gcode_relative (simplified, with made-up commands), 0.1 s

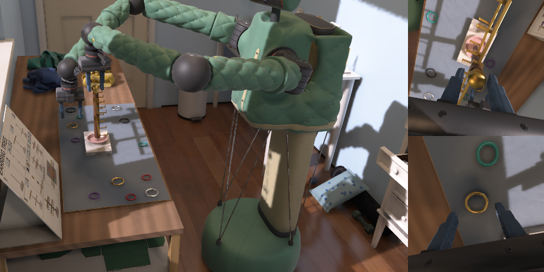R 892 -134 64, 0 -1 -100, -100 0 0, 62. L 801 40 262, 0 0 -100, 99 17 0, 38. Base. Camera 933 1677 973, -30 -82 -49, -95 30 8

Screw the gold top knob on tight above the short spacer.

T2 G91 G1 X0.5 Y-0.2 Z0.3 A0.1 B0.0 C11.5 S38.2
